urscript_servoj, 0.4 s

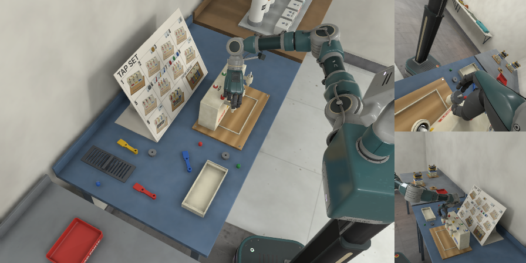R joints 50 90 -71 83 129 -81 -113, 351 -462 982, 0 1 -100, -11 99 1, 38, tips 15 20 124, 24 73 125, 6 73 125, -10 40 62, -22 40 56. Torso joints 800. Base. Camera 469 510 2042, 1 -60 -80, -99 -11 7
servoj([0.8761, 1.5622, -1.2407, 1.4525, 2.2458, -1.4145, -1.9727])
rq_move(155)
set_thumb([0.015, 0.020, 0.124])
set_index([0.024, 0.073, 0.125])
set_middle([0.006, 0.073, 0.125])
set_ring([-0.010, 0.040, 0.062])
set_little([-0.022, 0.040, 0.056])
set_torso([0.800])
set_base([0.000, 0.000, 0.0000])

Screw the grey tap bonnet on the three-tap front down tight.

servoj([0.9422, 1.3693, -1.1802, 1.4196, 1.8565, -1.8627, -2.5105])
set_thumb([0.016, 0.020, 0.124])
set_ring([-0.010, 0.040, 0.064])
set_little([-0.022, 0.040, 0.058])
